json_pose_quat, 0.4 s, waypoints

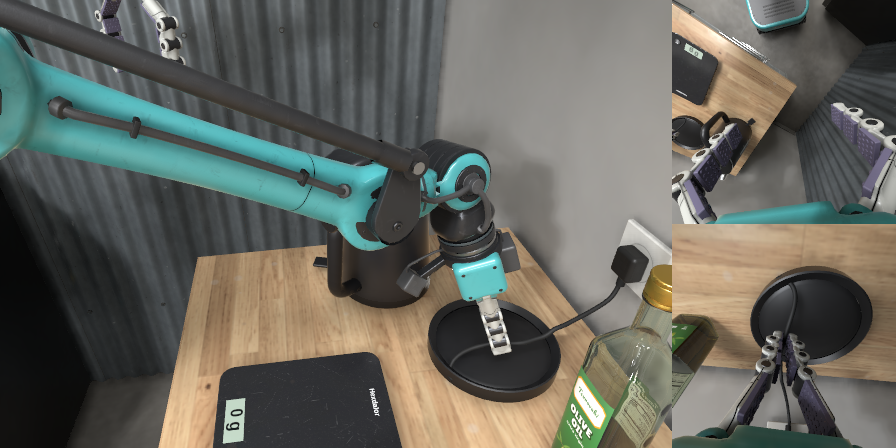R 720 -563 65, 20 -28 -94, 81 59 0, 5. L 610 -58 357, 0 0 -100, 0 100 0, 116. Camera 250 -677 531, 65 53 -54, 61 -79 -3
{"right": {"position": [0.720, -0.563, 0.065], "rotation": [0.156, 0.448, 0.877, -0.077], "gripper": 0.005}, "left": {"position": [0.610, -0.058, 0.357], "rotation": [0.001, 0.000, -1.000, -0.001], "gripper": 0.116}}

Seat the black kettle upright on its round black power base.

{"right": {"position": [0.754, -0.540, 0.060], "rotation": [0.151, 0.460, 0.871, -0.079], "gripper": 0.000}, "left": {"position": [0.610, -0.057, 0.356], "rotation": [0.000, 0.000, -1.000, 0.000]}}
